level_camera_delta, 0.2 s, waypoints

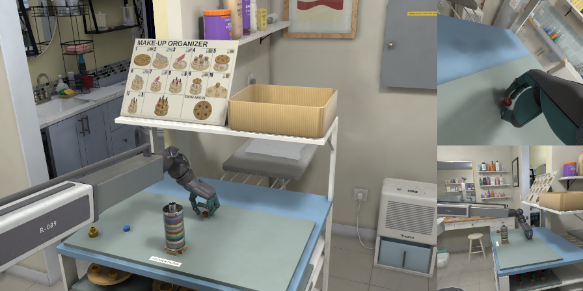R -74 740 1335, -4 100 0, 100 4 -3, 28, tips 15 27 122, 24 70 123, 6 69 123, -9 31 79, -18 33 71. Base. Camera 775, -1 35 94, 100 4 0

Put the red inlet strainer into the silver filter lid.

R500500499500500500487t500506500i500492500m500493500r500500499l501499500 B500500500
